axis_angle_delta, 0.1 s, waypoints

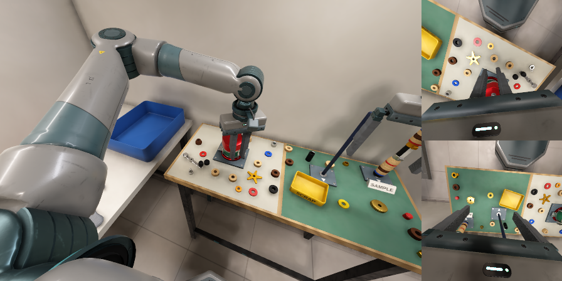R 585 -247 993, 0 0 -100, 0 100 0, 128. L 520 123 894, 0 0 -100, -62 79 0, 26. Base. Camera 131 36 1318, 66 33 -68, 44 -90 0

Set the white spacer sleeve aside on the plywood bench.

right position: 0.0 0.0 0.0; rotation: -1.00 0.07 -0.02 0.2
left position: 4.8 3.3 6.4; rotation: 0.01 -0.01 -1.00 21.0
base: 0.0 -0.1 0.0
